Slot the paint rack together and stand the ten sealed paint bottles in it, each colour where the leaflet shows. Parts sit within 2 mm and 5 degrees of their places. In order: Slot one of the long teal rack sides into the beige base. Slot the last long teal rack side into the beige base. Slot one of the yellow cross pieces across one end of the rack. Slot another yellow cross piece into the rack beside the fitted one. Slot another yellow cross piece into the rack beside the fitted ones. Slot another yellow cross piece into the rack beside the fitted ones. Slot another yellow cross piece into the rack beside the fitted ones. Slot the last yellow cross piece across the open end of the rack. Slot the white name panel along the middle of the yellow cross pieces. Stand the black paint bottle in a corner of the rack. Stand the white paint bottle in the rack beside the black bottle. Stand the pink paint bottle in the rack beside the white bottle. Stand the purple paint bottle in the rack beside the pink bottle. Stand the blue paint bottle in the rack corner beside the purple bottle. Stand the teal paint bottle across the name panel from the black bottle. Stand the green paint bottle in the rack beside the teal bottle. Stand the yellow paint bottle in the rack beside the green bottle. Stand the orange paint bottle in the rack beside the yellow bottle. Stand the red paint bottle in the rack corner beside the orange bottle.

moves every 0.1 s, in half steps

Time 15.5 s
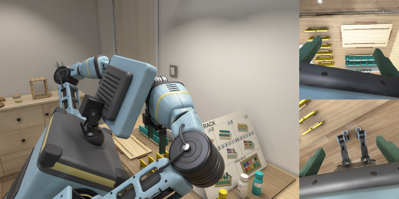C518 R508593415500600501532501405110e529561344 L466585489500600500468500595110e395550512

hold
R500496500e506506504 L500496500e503502507
R498486501e514514514 L499486498e510502520
R498472501e517512521 L500472500e512494525
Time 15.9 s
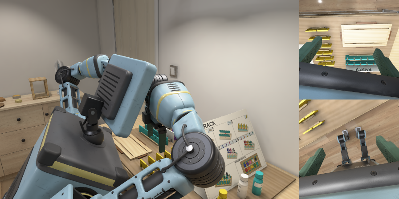C518 R508591415500600501532501405110e530563345 L466583489500600500468500595110e396550514

R500458500e513502523 L498460501e512482521
R500450500499500498500e509492522 L498450501e510474515
R499454498e505486517 L499452498499500498500e508470510
R500458500e503480512 L500458500e505468507
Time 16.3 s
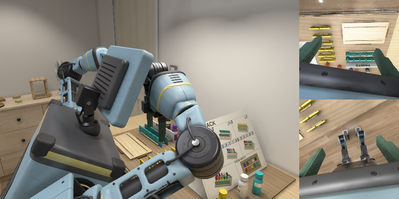C518 R508581415501600501532501405110e532561350 L466573489501600499468501595110e399545517

R500462500500500500500e502478510 L500462500e504466505
R498460501e498472507 L500460500e503462503
R500456500e495466504 L500456500e503460501
R500456500e494460500 L500456500e503462501
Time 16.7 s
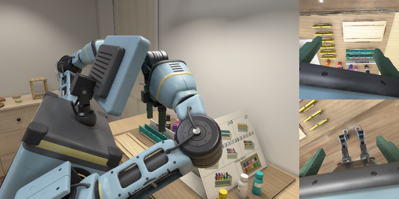C518 R508571415501600501532501405110e532555351 L466563489501600499468501595110e399537518

R500458500e493460498 L500460500e503462501
R500464500e495462498 L500464500e501462502
R500462500e494460496 L500460500502500499500e501460502
R500460500e492458497 L500460500e501460502
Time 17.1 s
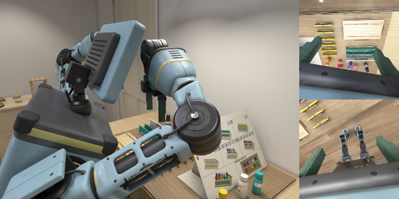C518 R508563415501600501532501405110e530546351 L466555489501600500468500595110e399529518

R500462500e494462496 L500462500500500500500e501460504
R503476501e496468495 L503474501e502462506
R503490501e498482494 L504488500499500503500e504476505
R503500501501500502500 L503502501e506494504
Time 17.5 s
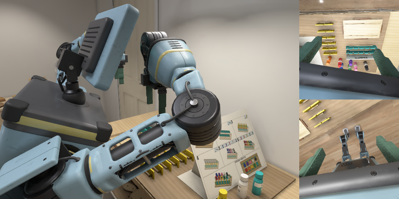C518 R508558415501600501532501405110e529540350 L466550489500600500468500595110e400521519

R502502499 L501502502
R500496500500500500500
hold
hold
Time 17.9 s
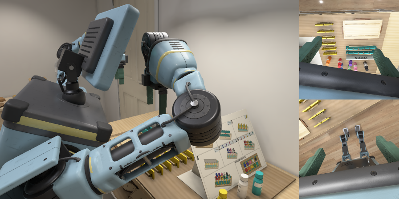C518 R508558415500600501532501405110e529540350 L466550489500600500468500595110e400521519

R507502497e499496492
R519506495499498498500e499492481
R531510492500492496500e498488473
R541512490503484492500e499488464
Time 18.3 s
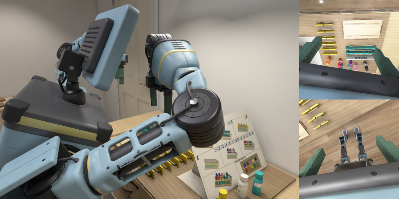C518 R513560414502600501536500407110e529538346 L466550489500600500468500595110e400521519

R553518488505478490500e500492455
R561518487506474489500e497488454
R567522485506472487500e496490446
R569522484508470486500e494490446
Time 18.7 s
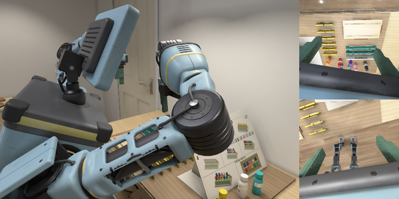C518 R527565411511599507554500416110e529537336 L467550489500600500468500595110e400521519

R568522486510470487500e500504451
R568522486510470487500e507520457
R561522487508474488500
R552520490507478491500
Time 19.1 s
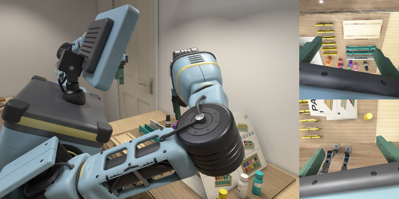C518 R540570408517597516570500429110e529540327 L467550489500600500468500595110e400521519

R540512493506484493500
R530510495503492497500
R517504495
R507502497 L500500500
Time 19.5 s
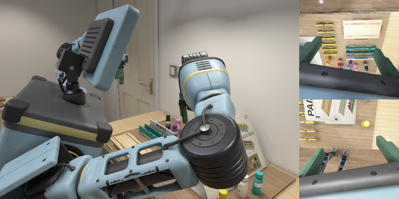C518 R546571407518597519574499433110e531544324 L466550489500600500468500595110e400521519

R502500499500500500500
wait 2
B500501500
B500503501
B499507503
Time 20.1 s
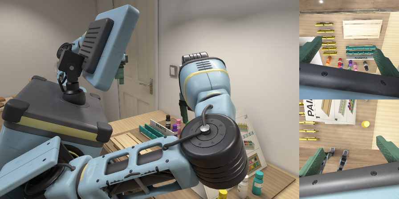C518 R546571407518597519574500433110e530544324 L466550489500600500468500595110e400521520

B498510504
B498513505
B498517506
B498520507
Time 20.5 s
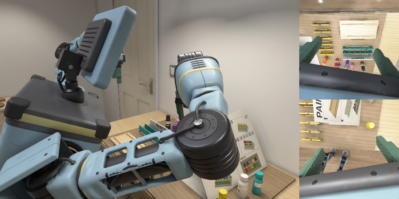C518 R544571413518597519575499434110e529544331 L463550494500600500467500594110e396521524

B497523508
B496525509
B496528510
B496530511
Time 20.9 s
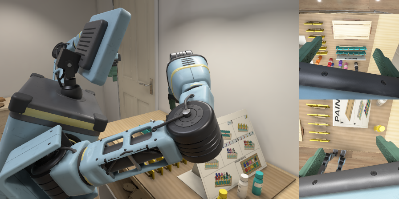C518 R538571427517597520577499436110e526544343 L455550506500600500464500593110e387521533

B496532511
B496534512
B495535513
B495537514
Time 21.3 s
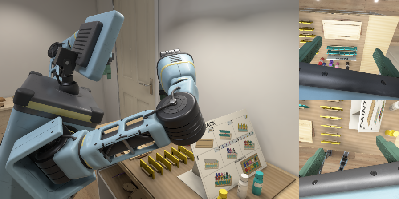C518 R531571442516597520579499439110e521544360 L446550518500600500461500592110e376521545

B495538514
B494539514
B494540514
B495539514
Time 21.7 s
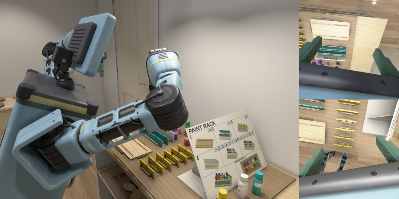C518 R520571464515597521582499442110e514544380 L431550536500600500457500590110e361521558

B495539514
B495539514
B495539514
B495538513
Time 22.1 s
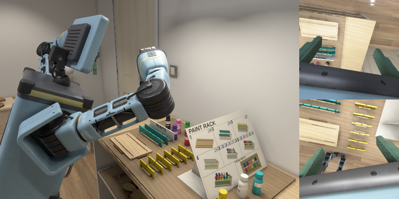C518 R509571483515597522584499446110e507544399 L417550552500600500453500588110e347521571

B494536513
B495534513
B496533512
B496531511
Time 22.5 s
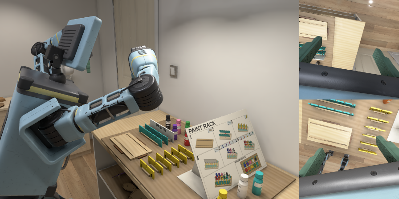C518 R498571500514597522586499449110e500544416 L404550565500600500450500587110e333521581

B496529510
B496526509
B497524508
B497520507
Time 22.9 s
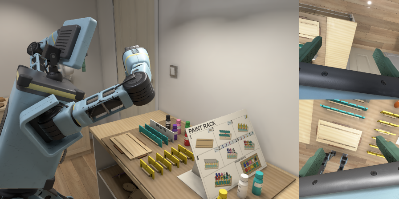C518 R491571512513597522587499451110e494544428 L395550574500600499448501585110e322521589

B498517507
B498514506
B499511504
B499508503
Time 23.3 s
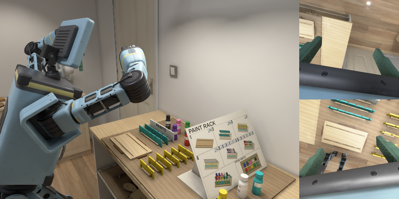C518 R485571520513597523588499453110e490544435 L388550580500600500446501584110e316521593

B499505502
hold
hold
hold
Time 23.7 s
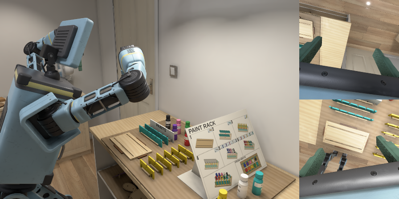C518 R484571521513597523588499453110e490544436 L387550581500600500446500584110e315521594

hold
hold
hold
hold
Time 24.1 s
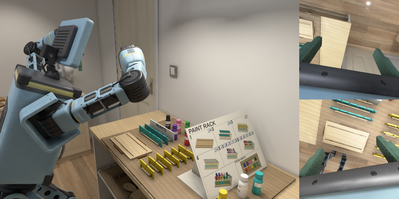C518 R484571521513597523588499453110e490544436 L387550581500600500446500584110e315521594

hold
R504514505500502500460
R508528510500508500460
R511536511498516501460
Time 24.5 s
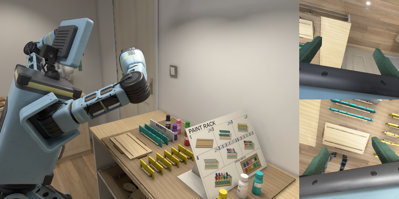C518 R485575522513597522586500450085e490545437 L387550581500600500446500584110e315521594

R511538511496524501460
R511540511496530501460
R511540511497536503460
R511538511497538503471
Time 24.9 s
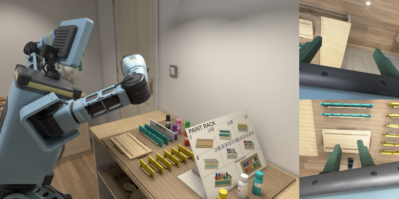C518 R488584525516597516572500431027e491547441 L387550581500600500446500584110e315521594

R513536510497538503500
R511538511497536503500
R511538511497536503500
R510536509497536503500e497504520
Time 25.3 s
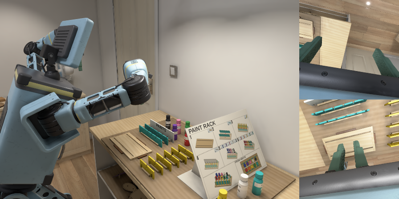C518 R490592527516598509550500414020e491550445 L387550581500600500446500584110e315521594

R509538512499538503500
R509538512499538503500
R511538511499538503500
R510536509500536504500
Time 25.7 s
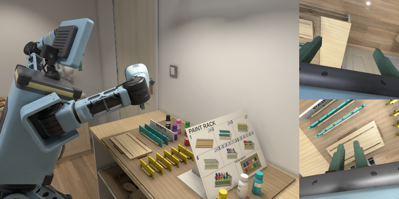C518 R492600529516599504524500403020e490552450 L387550581500600500446500584110e315522594

R508538510500536504500
R509538512500536504500
R509538512500538504500
R509536512500538504500
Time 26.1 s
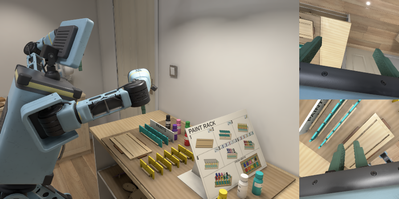C518 R494608532512599499496500400020e490556454 L387550581500600500446500584110e315522594

R509538512500538504500
R509538512501536504500
R507538512501536504500
R510538513501538504500
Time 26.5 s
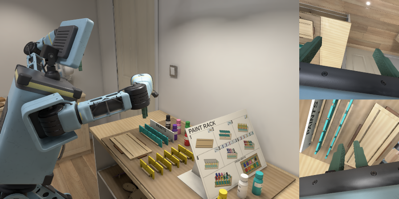C518 R496615534508600497472500404020e490560458 L387550581500600500446500584110e315522594

R510538513503538503500
R510538513503536503500
R509536512501536504500
R509538512503538503500
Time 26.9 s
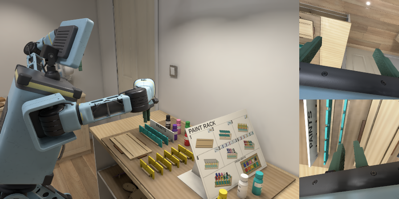C518 R498623537504600497447500415020e489565462 L387550581500600500446500584110e315522594

R508538514503538503500e496516512
R508538514503536503500
R510536513503534503500
R510540513503532503500
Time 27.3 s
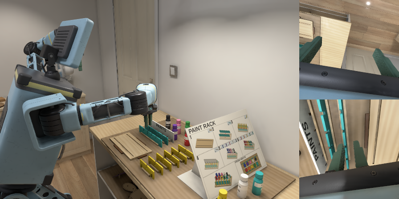C518 R500633540501600498424499435020e489570464 L387550581500600500446500584110e315522594

R510538515504528500500
R509536512502518499500
R508528510502508499500
R505516507
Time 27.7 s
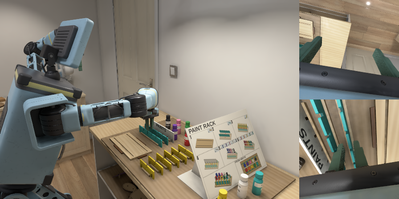C518 R502639542500600500417500445020e488574467 L387550581500600500446500584110e315522594

R501506502500500500500
R500500500
hold
R500502500
R500512500
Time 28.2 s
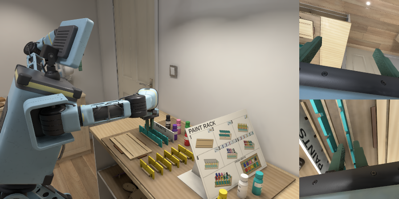C518 R502640543500600500417500445020e487575467 L387550581500600500446500584110e315522594

R501524497
R501534497
R499538498
R500532500
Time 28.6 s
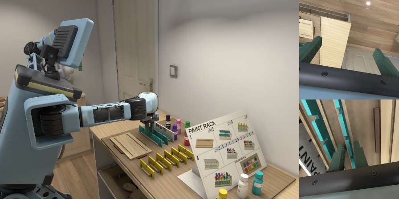C518 R502647542500600500417500445020e487578468 L387550581500600500446500584110e315522594

R500520500
R500510500
hold
hold
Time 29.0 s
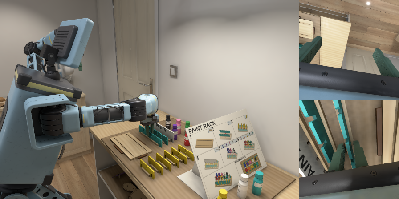C518 R502649542500600500417500445020e487580468 L387550581500600500446500584110e315522594

R500500500501500502480
hold
hold
hold
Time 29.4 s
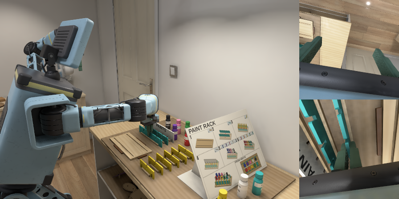C518 R502649542499600500417500445006e487580468 L387550581500600500446500584110e315522594

R500496500
R500486500
R500472500
R500458500
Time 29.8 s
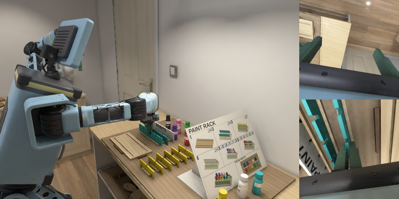C518 R502645542499600500417500445005e487578467 L387550581500600500446500584110e315522594

R497452499
R488458492
R474470484
R459478471497500503500
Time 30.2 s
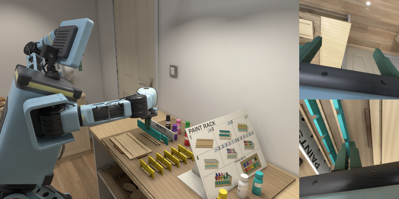C518 R498637540500600500417500445005e489573464 L387550581500600500446500584110e315522594

R442484462495500509500
R427492451492502512500e512486465
R418496444490500513500
R415498441491500514500
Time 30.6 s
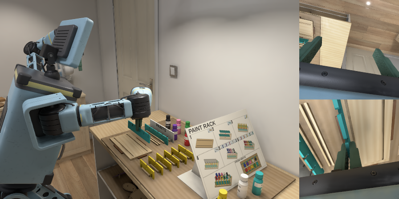C518 R482635529492600495417490445005e492570457 L387550581500600500446500584110e315521594

R413504442491500514500
R422508449492500512500
R431512456494500511500
R448520467495500509500
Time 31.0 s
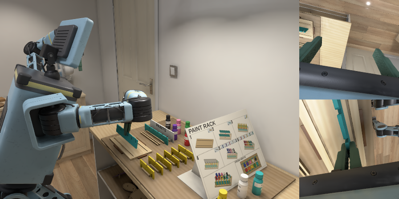C518 R466637519484598490418481446005e493572450 L387550581500600500446500584110e315521594

R467528476
R485530489
R495526498e501508502
R498518501e500502504
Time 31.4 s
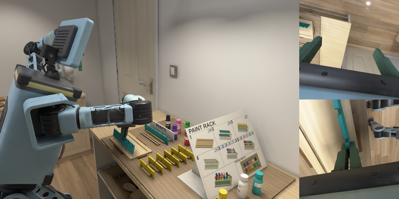C518 R463644517482598489418479446005e494575450 L387551581500600500446500584110e315521594

R500506500
hold
hold
R500506500
R501512502
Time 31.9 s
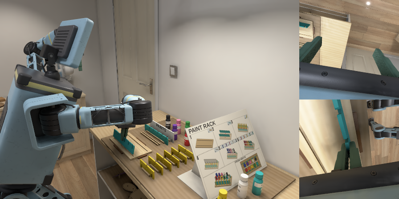C518 R463644517483598489418479446005e494575450 L387550581500600500446500584110e315521594

R501514502
R500510500
R500510500
R500508500502502499500
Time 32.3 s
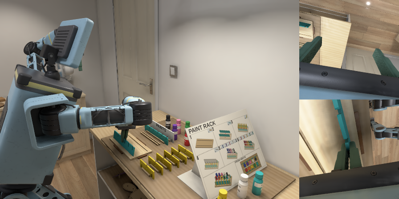C518 R463647517483598489418479446005e494577450 L387550581500600500446500584110e315521594

R503506501
R503504501502500495500
R500506500508500488500
R496506500514500480500
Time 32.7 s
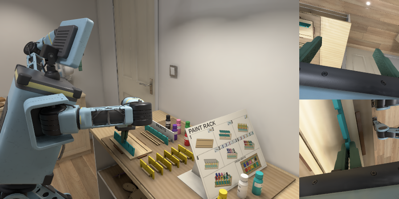C518 R463648517487599492417484446005e494577449 L387550581500600500446500584110e315521594

R495508498515500479500
R494508496512500482500
R497508497507500491500
R499506498
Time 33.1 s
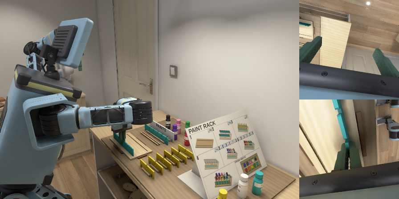C518 R462648516500600501416501445005e494575448 L387550581500600500446500584110e315521594

R500506500500500500500
hold
hold
hold
R500500500
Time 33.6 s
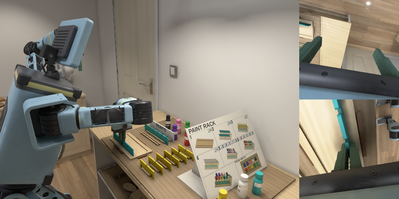C518 R462648516500600501416501445005e494575448 L387550581500600500446500584110e315521594

hold
hold
hold
R500500500500500500515
hold
